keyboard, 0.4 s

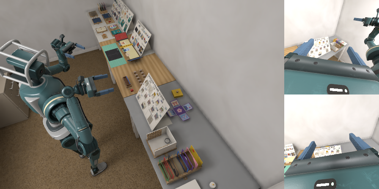R -224 649 659, 91 13 39, 39 -1 -92, 110. L -519 720 1066, 89 11 -44, -44 1 -90, 110. Base. Camera 1297, -5 75 66, 100 6 0

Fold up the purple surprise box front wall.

B 49 -50 -4.2
